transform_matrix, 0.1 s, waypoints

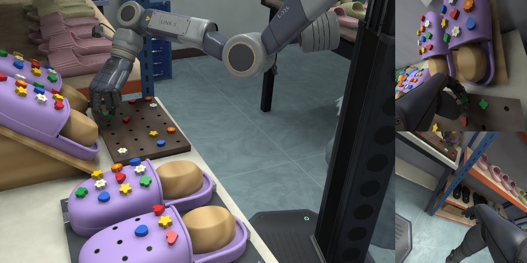R 139 -288 12, 0 0 -100, 100 0 0, 96, tips 15 -12 123, 21 106 124, 4 106 125, -13 107 122, -28 104 102. L 589 40 51, 0 0 -100, -58 -81 0, 12, tips 15 -32 124, 24 -59 126, 7 -60 125, -10 -40 60, -21 -40 54. Base. Camera 456 934 523, -8 -86 -51, -100 9 1
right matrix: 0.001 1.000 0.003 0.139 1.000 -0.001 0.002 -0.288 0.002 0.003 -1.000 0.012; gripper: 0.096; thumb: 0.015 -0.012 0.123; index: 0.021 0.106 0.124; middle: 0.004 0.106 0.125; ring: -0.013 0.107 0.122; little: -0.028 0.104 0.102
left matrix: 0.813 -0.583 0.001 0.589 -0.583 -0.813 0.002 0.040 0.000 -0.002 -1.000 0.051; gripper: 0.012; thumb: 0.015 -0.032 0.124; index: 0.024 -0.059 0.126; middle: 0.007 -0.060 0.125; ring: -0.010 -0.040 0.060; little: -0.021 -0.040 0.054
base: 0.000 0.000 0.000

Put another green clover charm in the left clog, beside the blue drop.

right matrix: -0.001 1.000 -0.001 0.139 1.000 0.001 0.001 -0.288 0.001 -0.001 -1.000 0.012
left matrix: 0.811 -0.584 0.003 0.584 -0.584 -0.811 0.001 0.091 0.002 -0.003 -1.000 0.111; gripper: 0.001; thumb: 0.016 -0.041 0.122; index: 0.023 -0.054 0.124; middle: 0.006 -0.056 0.124; ring: -0.010 -0.041 0.057; little: -0.021 -0.040 0.053
base: 0.000 0.000 0.001
